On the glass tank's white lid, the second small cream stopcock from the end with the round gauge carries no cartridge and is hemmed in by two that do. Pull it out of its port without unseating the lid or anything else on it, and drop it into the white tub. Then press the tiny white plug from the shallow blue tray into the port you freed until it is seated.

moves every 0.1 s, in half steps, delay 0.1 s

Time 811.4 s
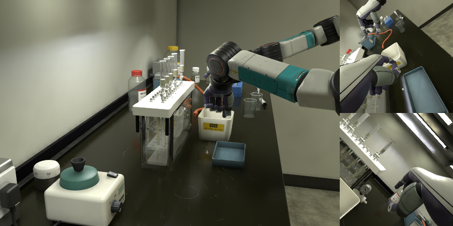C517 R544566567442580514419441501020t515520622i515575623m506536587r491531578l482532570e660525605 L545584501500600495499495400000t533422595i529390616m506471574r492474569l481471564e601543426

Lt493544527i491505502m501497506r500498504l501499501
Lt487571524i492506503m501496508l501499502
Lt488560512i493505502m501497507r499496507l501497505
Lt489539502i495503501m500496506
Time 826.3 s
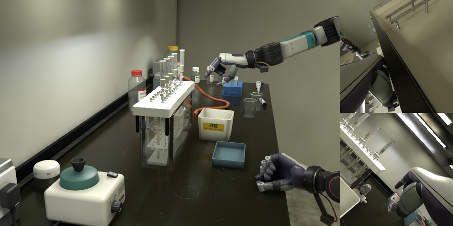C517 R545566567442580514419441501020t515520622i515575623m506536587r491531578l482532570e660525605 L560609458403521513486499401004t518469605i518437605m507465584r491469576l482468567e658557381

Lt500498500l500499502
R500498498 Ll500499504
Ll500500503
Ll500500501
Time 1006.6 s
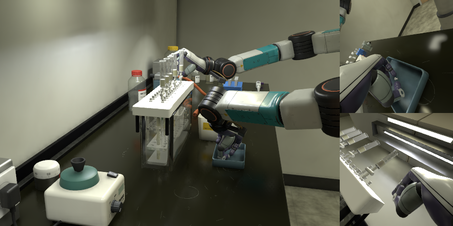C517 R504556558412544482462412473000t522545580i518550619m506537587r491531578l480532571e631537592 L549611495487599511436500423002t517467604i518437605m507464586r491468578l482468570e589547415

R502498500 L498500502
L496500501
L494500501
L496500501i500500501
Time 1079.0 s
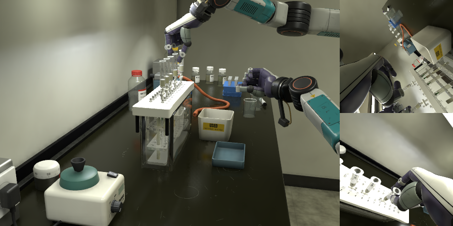C517 R510539518497600499409497541004t515538622i524561623m506554622r492529564l483531557e605512548 L555560515404500528472500404000t517466604i519438605m507464587r491468578l482468570e612573401

R501498504496500501500t501507498r499501500l501500502
R499498504496500501500t501508497
Rt501507498l501500502
Rt501505498i499497499m500499500r500500501l501500503 L502498500
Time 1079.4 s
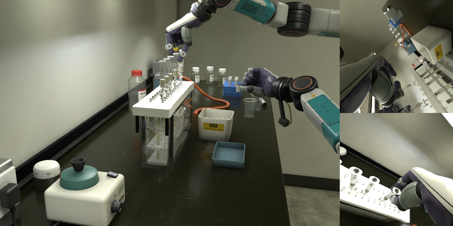C517 R511539518496600496409498541005t515537622i524561623m506554622r492529565l483531558e606512550 L555560515404500528472500404000t517466604i519438605m507464587r491468578l482468570e612573401

Rt501506498i499496499m500498500
hold
L504500503
hold
hold
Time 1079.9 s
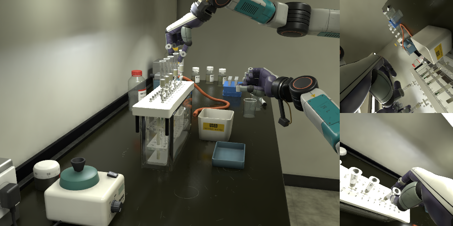C517 R511539518496600496409498541005t515537622i524561623m506553622r492529567l483530560e606512550 L555560515404500528472500404000t517466604i519438605m507464587r491468578l482468570e612573401

R502496500
R502494500 L500498500
R500492500
R500492500t501508497i499495499m500499499
Rt501509497r499500498l501501500
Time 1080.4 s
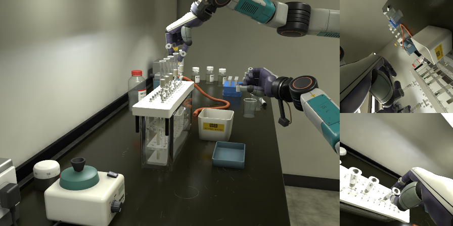C517 R511539519496600496409498541005t515537622i524561623m506553622r492529567l483530560e606512550 L555560515404500528472500404000t517466604i519438605m507464587r491468578l482468570e612573401

Ri499494499m500498499r499500497l500500499
Rr500500496l500500498
Rt501510496
hold
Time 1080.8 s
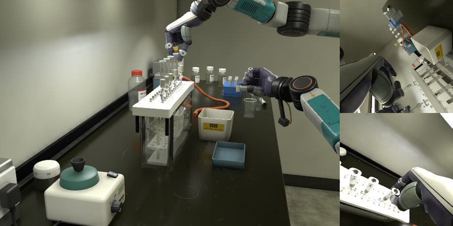C517 R510539519496600496409498541005t515537622i523560622m506553622r492529566l482531558e606512550 L555560515404500528472500404000t517466604i519438605m507464587r491468578l482468570e612573401

R502498500
R504500501
R502502500 L502500498
R502504502t502508497i499495499 L500500500
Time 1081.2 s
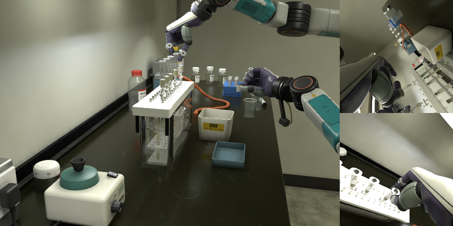C517 R511539518496600496409498541004t515538622i523561622m506553622r492529564l482531557e606512550 L555560515404500527473500404000t517466604i519438605m507464587r491468578l482468570e612573401

R501504504t501507498i500496499m500500499l501500501
R501504504t501503499i500498500m500500499
Rt499500500i499500500m500500501r499500500l499500500
Ri499500500m500501501r499500500l499500500
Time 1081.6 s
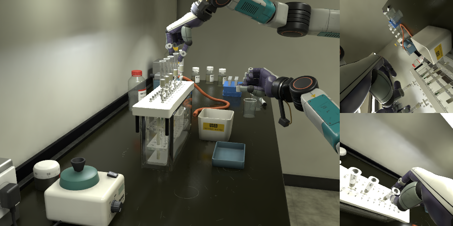C517 R511539519496600496409498541005t515537622i524561623m506553621r492529564l483531558e606513550 L555560515404500528472500404000t517466604i519438605m507464587r491468578l482468570e612573401

R500502498t500499500i500501500r501500500l501500500
Rm500502500r501500500l501500500
Rt500499500i500502501m500502500
Rt500495499i500505500m500505500r500500501l500500501
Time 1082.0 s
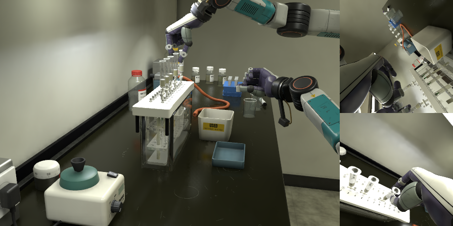C517 R511540519496600496409498541007t515536622i523562623m506554622r493529565l482530557e606513550 L555560515404500528472500404000t517466604i519438605m507464587r491468578l482468570e612573401

Rt500492499i500508500m500511500r499499505l500500502
Rt500490500i500510500m500514501r499499506l500501509
Rt500489500i500511499m500514500r499502509l500501507
Rt500491500i500509499m500511500r500501504l500501505
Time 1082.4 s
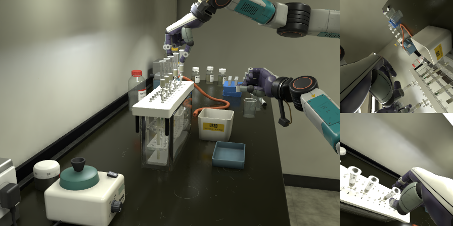C517 R511540519496600496409498541024t514528622i523570624m506565623r492528569l482530561e606513550 L555560515404500528472500404000t517466604i519438605m507464587r491468578l482468570e612573401

Ri500504500r500501503l500501502
Rr500501504l500501506
Ri500498500
hold
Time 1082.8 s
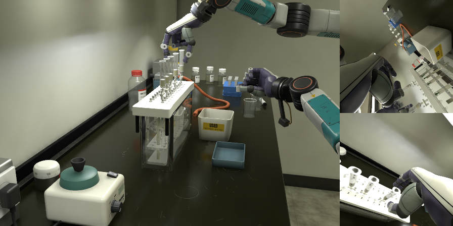C517 R511540519496600496409498541042t514520622i523578623m506576623r492530575l482532567e606513550 L555560515404500528472500404000t517466604i519438605m507464587r491468578l482468570e612573401

hold
hold
hold
R502498500 L502498500
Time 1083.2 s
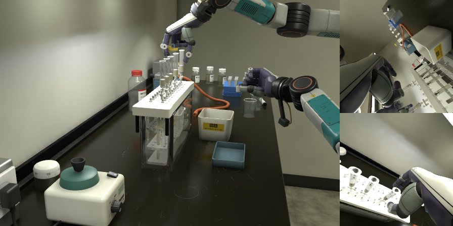C517 R510540519496600496409498541041t514519622i523576623m506576623r492531578l482532570e605513550 L555560515404500528472500404000t517466604i519438605m507464587r491468578l482468570e612573401

R504498503
L502498500
L498500500
hold
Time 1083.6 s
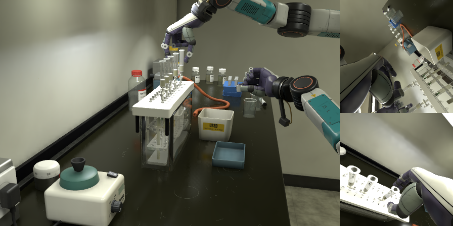C517 R511540519496600496409498541041t514519622i523576623m506576623r492531578l482532570e606513550 L555560515404500528472500404000t517466604i519438605m507464587r491468578l482468570e612573401

R502498498
R500496498
R500490498500500498500
R500482498502500498500
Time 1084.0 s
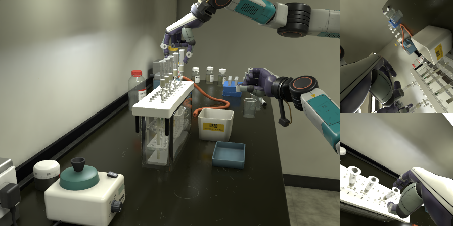C517 R510540519496600496409498541041t514519622i523576623m506576623r492531578l482532570e606513550 L555560515404500528472500404000t517466604i519438605m507464587r491468578l482468570e612573401

R501476496503500496500
R499474496503500496500
R499476496504500499500
R499480496504500499500
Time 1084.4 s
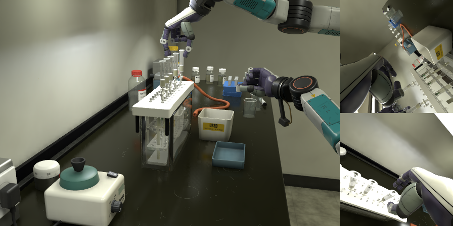C517 R510535518498600498409500541041t514519622i523576623m506576623r492531578l482532570e605509546 L555560515404500528472500404000t517466604i519438605m507464587r491468578l482468570e612573401

R500482500502500498500
R500486498500500498500
R500492498500500498500
hold
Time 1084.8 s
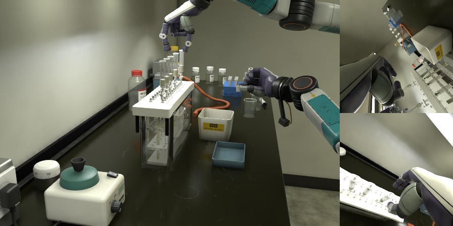C517 R510531518500600500409500541041t514519622i523576623m506576623r492531578l482532570e605506542 L555560515404500528472500404000t517466604i519438605m507464587r491468578l482468570e612573401

hold
Rt501501500i500499500m500499500
Rt501504500i500496500m500496500
hold
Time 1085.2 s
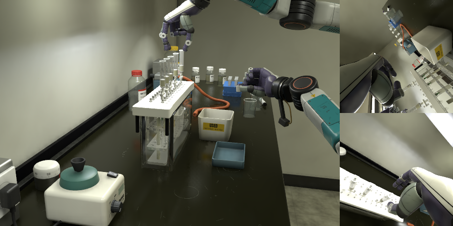C517 R510531518500600500409500541041t515519622i523576623m506576623r492531578l482532570e605506542 L555560515404500528472500404000t517466604i519438605m507464587r491468578l482468570e612573401

Rt500504500i500496500m500496500
Rt500503500i500496500m500496500
R500500500t500503500i500496500m500496500 L500500500
R499500504t500503500i500496500m500496500 L500500502
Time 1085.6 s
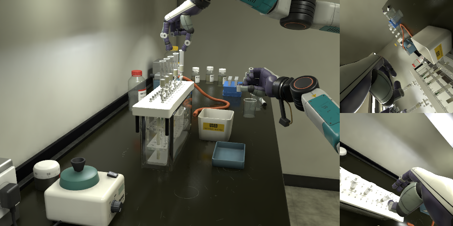C517 R510531517500600500409500541032t515524622i523571623m506570623r492531578l482532570e605506542 L555560515404500527473500404000t517466604i519438605m507464587r491468578l482468570e612573401

Rt500503500i500496500m500496500
Rt500503500i500496500m500496500
Rt500504500i500495500m500496500
Rt500504500i500495499m500496500
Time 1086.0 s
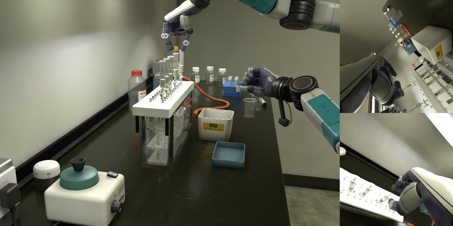C517 R510531518500600500409500541023t515527622i523565623m506565623r492531578l482532570e605506542 L555560515404500528472500404000t517466604i519438605m507464587r491468578l482468570e612573401

Rt500504500i500495499m500496500
Rt500504500m500496500
Rt499504500i500499500m500496500
Rt499504500m500496500
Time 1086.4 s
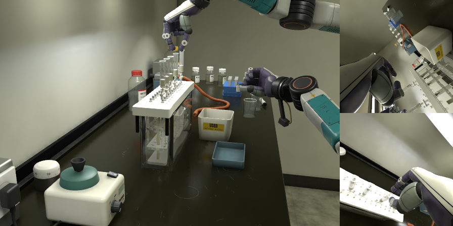C517 R510531518500600500409500541013t516532622i523560622m506560623r492531578l482532570e605506542 L555560515404500528472500404000t517466604i519438605m507464587r491468578l482468570e612573401

Rt500504500m500496500
Rt500504500m500496500
Rt500504500i500499500m500496500
Rt500504500m500496500
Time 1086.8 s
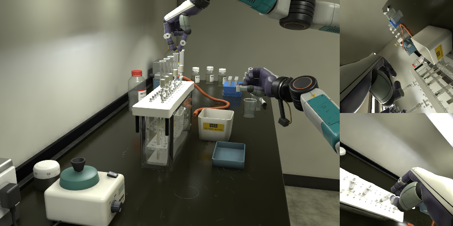C517 R510531518500600500409500541006t515537622i523560622m506555623r492531578l482532570e605506542 L555560515404500528472500404000t517466604i519438605m507464587r491468578l482468570e612573401

Rt500504500
Rt500504500i500497499
Rt500504500i500496499
hold
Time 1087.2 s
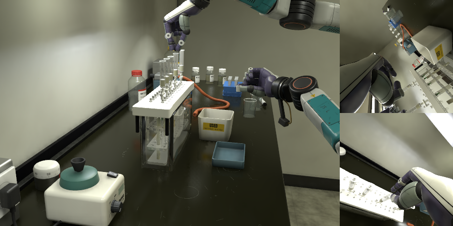C517 R510531518500600500409500541000t515541622i523558622m506552623r492531578l482532570e605506542 L555560515404500528472500404000t517466604i519438605m507464587r491468578l482468570e612573401

Ri500502501
Ri500501500
R503498496i500497499 L502498498
Ri500497500
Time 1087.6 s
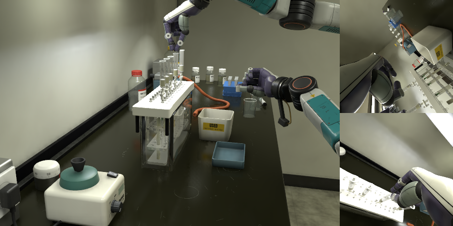C517 R510531518500600500409500541000t515543622i523557622m506552623r492531578l482532570e605506542 L555560515404500528472500404000t517466604i519438605m507464587r491468578l482468570e612573401

Ri500503501 L498500498
R498502498i500503501
R503502496i500499500
R504504499i500496499
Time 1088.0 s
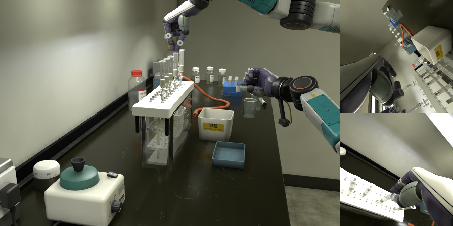C517 R510531517500600500409500541000t515543622i523557622m506552623r492531578l482532570e605506541 L555560515404500528472500404000t517466604i519438605m507464587r491468578l482468570e612573401

R502504498i500496499
R502502500t500505498i500499500m500497499
Rt501510495i499497499m500494497r500499496l501499496
Rt500505498i500499500m500497499l502499496
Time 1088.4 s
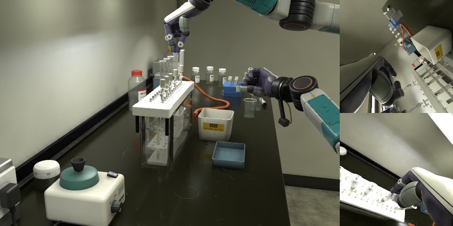C517 R510532517500600500409500541000t515543622i524554621m506552623r492531578l482532570e605507542 L555560515404500528472500404000t517466604i519438605m507464587r491468578l482468570e612573401

Rr500499496
Rr500499496l501500497
R502500502
Rr500500497
R502502502r500500497
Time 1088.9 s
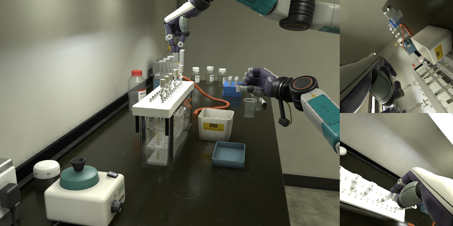C517 R510532517500600500409500541000t516544622i524554621m506552623r492529573l483531565e605507542 L555560515404500528472500404000t517466604i519438605m507464587r491468578l482468570e612573401

R502506500e501496506
R502508500
R500510500m500498499
R500514500t502522489i498491496m499489494
